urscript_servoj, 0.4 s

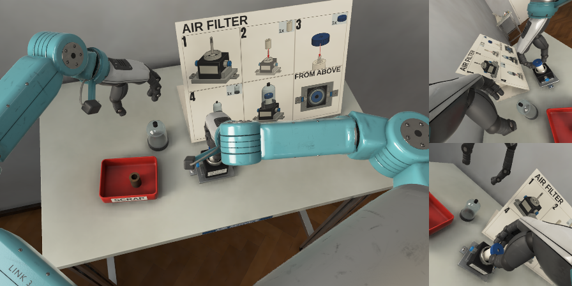R joints 108 -3 -87 91 57 -91 88, 518 113 102, -1 1 -100, 99 11 -1, 22, tips 15 27 124, 24 63 125, 7 65 125. L joints -47 124 69 85 124 -61 -33, 594 279 172, 0 0 -100, -57 82 0, 60, tips 15 -9 124, 24 -84 125, 6 -84 126. Torso joints 169. Base. Camera 127 166 799, 50 -6 -86, -5 -100 5
servoj([1.8931, -0.0580, -1.5249, 1.5934, 0.9911, -1.5829, 1.5334]) # right
rq_move(196) # right
set_thumb([0.015, 0.027, 0.124]) # right
set_index([0.024, 0.063, 0.125]) # right
set_middle([0.007, 0.065, 0.125]) # right
servoj([-0.8290, 2.1650, 1.2012, 1.4904, 2.1614, -1.0630, -0.5677]) # left
rq_move(96) # left
set_thumb([0.015, -0.009, 0.124]) # left
set_index([0.024, -0.084, 0.125]) # left
set_middle([0.006, -0.084, 0.126]) # left
set_torso([0.169])
set_base([0.000, 0.000, 0.0000])

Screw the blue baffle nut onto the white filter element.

servoj([1.9792, -0.2518, -1.6039, 1.3516, 1.1355, -1.8123, 1.9700]) # right
rq_move(236) # right
set_thumb([0.018, 0.047, 0.118]) # right
set_index([0.022, 0.053, 0.122]) # right
set_middle([0.006, 0.055, 0.121]) # right
servoj([-0.8258, 2.1644, 1.2015, 1.4935, 2.1602, -1.0632, -0.5645]) # left
set_index([0.023, -0.084, 0.125]) # left
set_base([0.000, 0.000, 0.0002])
